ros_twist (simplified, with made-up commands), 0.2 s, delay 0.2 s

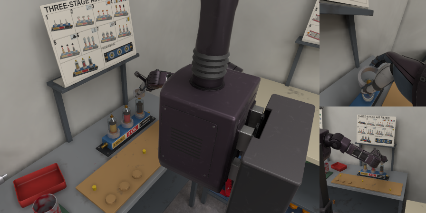R 535 -436 202, 56 15 -81, 26 -97 0, 52, tips 12 -1 105, 21 64 105, 6 65 105, -9 36 47, -18 35 42. Base. Camera -91 410 852, 42 -70 -58, -85 -53 2

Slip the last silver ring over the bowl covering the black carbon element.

twist: {linear: {x: 0.000, y: 0.002, z: -0.004}, angular: {x: 0.00, y: 0.00, z: 0.00}}
gripper: {position: 0.038}
thumb: {thumb_x: 0.000, thumb_y: 0.000, thumb_z: 0.000}
index: {index_x: 0.000, index_y: 0.000, index_z: 0.000}
middle: {middle_x: 0.000, middle_y: 0.000, middle_z: 0.000}
ring: {ring_x: 0.000, ring_y: 0.000, ring_z: 0.000}
little: {little_x: 0.000, little_y: 0.000, little_z: 0.000}
cmd_vel: {linear: {x: 0.000, y: 0.000}, angular: {z: 0.00}}
